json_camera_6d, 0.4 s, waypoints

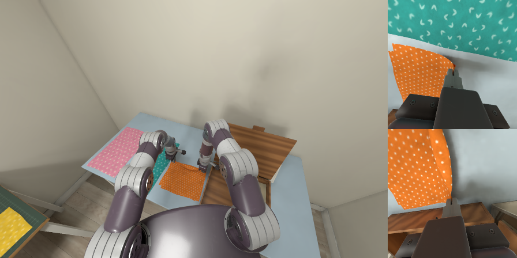R 69 294 914, 0 70 71, 36 -66 66, 2. L -153 236 967, 0 69 72, 37 -67 64, 2. Base. Camera 928, 0 -69 -73
{"right": {"position": [0.069, 0.294, 0.914], "rotation": [-0.932, -0.259, 0.253, 0.362, -0.660, 0.658], "gripper": 0.002}, "left": {"position": [-0.153, 0.236, 0.967], "rotation": [-0.930, -0.266, 0.254, 0.367, -0.670, 0.645], "gripper": 0.002}, "base": [0.000, 0.000, 0.000]}

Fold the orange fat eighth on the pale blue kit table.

{"right": {"position": [0.081, 0.294, 0.959], "rotation": [-0.932, -0.260, 0.251, 0.362, -0.666, 0.653], "gripper": 0.000}, "left": {"position": [-0.140, 0.235, 1.013], "rotation": [-0.930, -0.267, 0.253, 0.368, -0.677, 0.637], "gripper": 0.005}, "base": [0.000, 0.000, 0.000]}
